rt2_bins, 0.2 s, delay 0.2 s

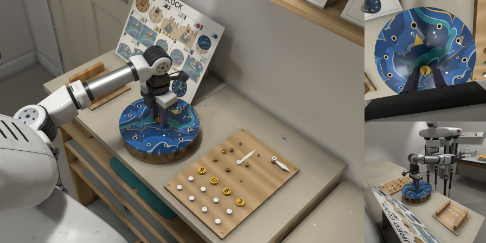R 767 159 70, 0 0 -100, -21 -98 0, 32. Base. Camera 23 -420 1020, 58 39 -72, 57 -82 2

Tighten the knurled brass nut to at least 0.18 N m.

0 128 128 128 128 128 151 163 128 128 128
